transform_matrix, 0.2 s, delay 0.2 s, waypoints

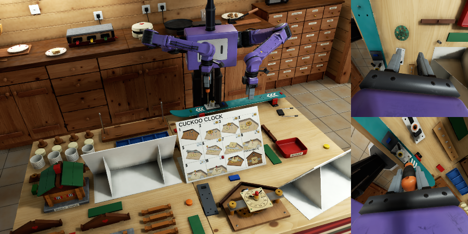R 398 -78 237, 3 1 -100, 91 -40 2, 33. L 527 139 211, -1 0 -100, 100 0 -1, 42. Base. Camera 1932 -328 1078, -82 2 -57, 7 100 -6
right matrix: 0.404 0.914 0.028 0.398 0.914 -0.405 0.013 -0.078 0.023 0.020 -1.000 0.237; gripper: 0.033
left matrix: 0.004 1.000 -0.006 0.527 1.000 -0.004 0.000 0.139 0.000 -0.006 -1.000 0.211; gripper: 0.042
base: 0.000 0.000 0.000

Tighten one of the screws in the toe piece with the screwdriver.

right matrix: -0.652 0.758 0.003 0.400 0.758 0.652 0.029 -0.078 0.020 0.022 -1.000 0.238; gripper: 0.000
left matrix: 0.003 1.000 -0.010 0.527 1.000 -0.003 -0.001 0.139 -0.001 -0.010 -1.000 0.210
